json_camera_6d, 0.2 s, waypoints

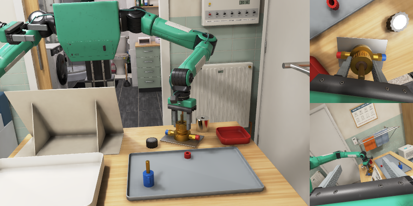R -432 -261 1057, 100 4 -3, -5 53 -85, 110. L 115 95 1204, 4 95 32, -82 -15 55, 52. Base. Camera 551, -4 -94 -32
{"right": {"position": [-0.432, -0.261, 1.057], "rotation": [0.017, -0.846, -0.533, -0.051, 0.532, -0.845], "gripper": 0.110}, "left": {"position": [0.115, 0.095, 1.204], "rotation": [-0.572, 0.284, -0.770, -0.819, -0.149, 0.554], "gripper": 0.052}, "base": [0.000, 0.000, 0.000]}

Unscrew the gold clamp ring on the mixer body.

{"right": {"position": [-0.432, -0.261, 1.057], "rotation": [0.016, -0.846, -0.533, -0.051, 0.532, -0.845], "gripper": 0.110}, "left": {"position": [0.115, 0.095, 1.204], "rotation": [-0.121, 0.322, -0.939, -0.992, 0.004, 0.129], "gripper": 0.042}, "base": [0.000, 0.000, -0.001]}
